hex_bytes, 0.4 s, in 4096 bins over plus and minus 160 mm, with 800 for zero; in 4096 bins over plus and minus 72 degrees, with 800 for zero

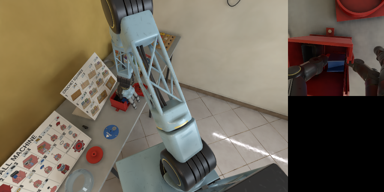R -138 859 627, -12 98 16, 90 17 -40, 36, tips 0 -30 175, 30 95 176, 0 29 177, -30 97 176. Base. Camera 919, 0 80 61, 100 0 0

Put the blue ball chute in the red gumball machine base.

7C880B82A8008147F8DBB800800800800800800800800800800800800800800800
